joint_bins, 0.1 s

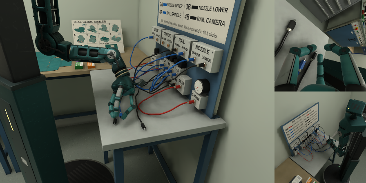R joints 60 -12 99 -32 -57 151, 77 -311 48, -70 -32 -64, -65 66 38, 27, tips 0 -21 153, 19 11 152, -19 11 153. Torso joints 828. Base. Camera -360 -697 444, 73 50 -46, 57 -82 2

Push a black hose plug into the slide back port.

128 122 130 132 136 120 46 128 128 128 128 128 128 128 128 128 128 128 128 128
